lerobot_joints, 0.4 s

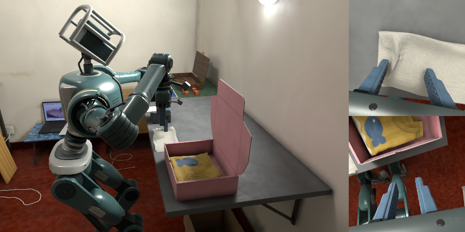R joints 128 72 -90 125 -57 112 -114, 293 -289 270, -1 0 -100, -10 -99 0, 30. L joints 82 41 -89 120 83 -89 73, 374 125 39, 1 -1 -100, -9 -100 1, 60. Torso joints 311. Base. Camera 160 -1149 666, 19 90 -40, 98 -20 0
{"right_j1.pos": 128.0, "right_j2.pos": 71.7, "right_j3.pos": -89.8, "right_j4.pos": 125.1, "right_j5.pos": -57.5, "right_j6.pos": 112.1, "right_j7.pos": -114.3, "right_grip.pos": 27, "left_j1.pos": 82.5, "left_j2.pos": 41.0, "left_j3.pos": -89.2, "left_j4.pos": 119.7, "left_j5.pos": 82.8, "left_j6.pos": -88.7, "left_j7.pos": 73.3, "left_grip.pos": 55, "t1.pos": 310.8, "forward.pos": 0.0, "left.pos": 0.0, "turn_left.pos": 0.0}

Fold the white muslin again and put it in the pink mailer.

{"right_j1.pos": 128.0, "right_j2.pos": 71.7, "right_j3.pos": -89.8, "right_j4.pos": 125.1, "right_j5.pos": -57.5, "right_j6.pos": 112.1, "right_j7.pos": -114.3, "right_grip.pos": 27, "left_j1.pos": 82.3, "left_j2.pos": 38.3, "left_j3.pos": -89.1, "left_j4.pos": 119.1, "left_j5.pos": 82.5, "left_j6.pos": -89.0, "left_j7.pos": 75.4, "left_grip.pos": 57, "t1.pos": 310.8, "forward.pos": 0.0, "left.pos": 0.0, "turn_left.pos": 0.0}
